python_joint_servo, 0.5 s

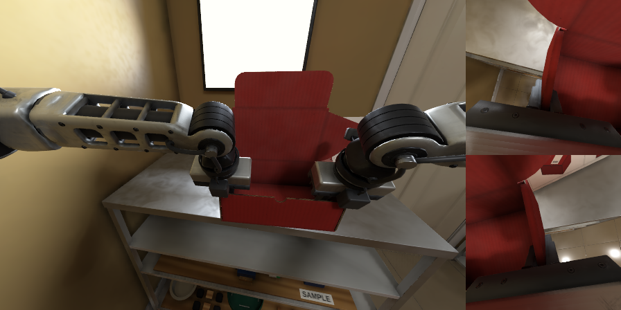R joints 139 55 -123 132 -92 75 82, 401 -218 1010, 45 -8 -89, -16 -99 0, 9. L joints 113 20 -96 110 -96 80 82, 437 4 1008, 45 -7 -89, -16 -99 0, 9. Torso joints 351. Base. Camera 131 -3 1256, 90 -2 -43, -3 -100 0
right.servo_j([2.431, 0.964, -2.155, 2.309, -1.603, 1.306, 1.430])
right.gripper.move(0.009)
left.servo_j([1.974, 0.352, -1.682, 1.922, -1.674, 1.392, 1.436])
left.gripper.move(0.009)
torso.move(0.351)
base.move(0.000, 0.000, 0.000)

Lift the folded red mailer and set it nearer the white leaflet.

right.servo_j([2.435, 0.971, -2.155, 2.316, -1.597, 1.315, 1.441])
right.gripper.move(0.000)
left.servo_j([1.973, 0.351, -1.680, 1.930, -1.677, 1.389, 1.434])
left.gripper.move(0.000)
base.move(0.000, 0.000, 0.003)
